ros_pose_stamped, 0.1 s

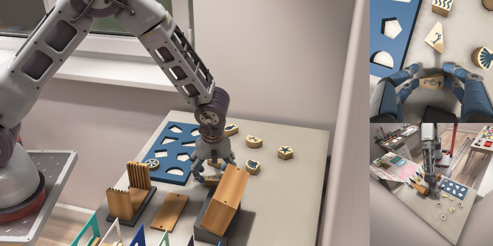R 796 181 30, -2 22 -97, 99 11 0, 46, tips 18 -32 146, 18 31 146, -18 33 147, -18 -33 147. Base. Camera 847 -755 785, -11 84 -53, 99 9 -6
pose: {position: {x: 0.7955, y: 0.1806, z: 0.0300}, orientation: {x: -0.661, y: -0.742, z: -0.077, w: 0.083}}
gripper: {position: 0.0464}
thumb: {thumb_x: 0.0184, thumb_y: -0.0317, thumb_z: 0.1464}
index: {index_x: 0.0184, index_y: 0.0307, index_z: 0.1464}
middle: {middle_x: -0.0184, middle_y: 0.0327, middle_z: 0.1469}
ring: {ring_x: -0.0184, ring_y: -0.0328, ring_z: 0.1470}
base: {forward: 0.0000, left: 0.0000, turn_left: 0.000}

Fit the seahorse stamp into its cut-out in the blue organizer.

pose: {position: {x: 0.7955, y: 0.1806, z: 0.0305}, orientation: {x: -0.661, y: -0.742, z: -0.077, w: 0.083}}
gripper: {position: 0.0406}
thumb: {thumb_x: 0.0184, thumb_y: -0.0288, thumb_z: 0.1453}
index: {index_x: 0.0184, index_y: 0.0263, index_z: 0.1454}
middle: {middle_x: -0.0184, middle_y: 0.0257, middle_z: 0.1453}
ring: {ring_x: -0.0184, ring_y: -0.0258, ring_z: 0.1454}
